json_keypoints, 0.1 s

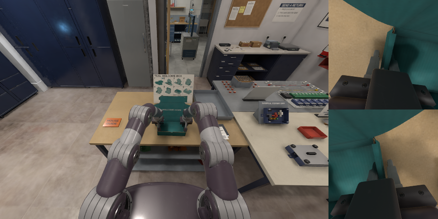R 617 -169 893, 29 -4 -96, -1 -100 4, 21. L 620 59 891, 29 3 -96, -1 -100 -4, 21. Base. Camera 27 0 1647, 72 1 -70, 1 -100 0
{"right": {"points": [581.5, -164.7, 1007.8, 616.9, -148.9, 892.4, 616.5, -189.9, 894.0]}, "left": {"points": [585.1, 55.5, 1005.8, 620.0, 38.8, 890.3, 620.6, 79.7, 891.8]}, "base": [0.0, 0.0, 0.000]}

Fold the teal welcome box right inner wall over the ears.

{"right": {"points": [566.7, -162.8, 1003.9, 615.4, -150.1, 893.1, 615.2, -189.8, 895.6]}, "left": {"points": [569.5, 53.4, 1001.9, 617.8, 40.4, 891.0, 618.3, 79.9, 893.7]}, "base": [-0.1, 0.0, 0.000]}
